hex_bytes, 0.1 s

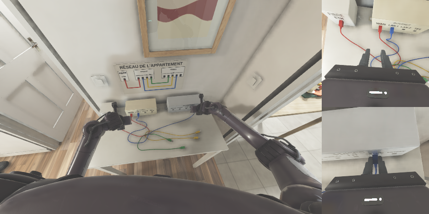R 262 692 515, -7 81 58, 99 0 13, 14. L -228 593 342, -8 87 49, 99 0 16, 30. Base. Head 5 52. Camera 738, 0 79 61, 100 0 0

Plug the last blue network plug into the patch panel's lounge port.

8037F9802800800800BAD800800800800800800BAC800800800800800
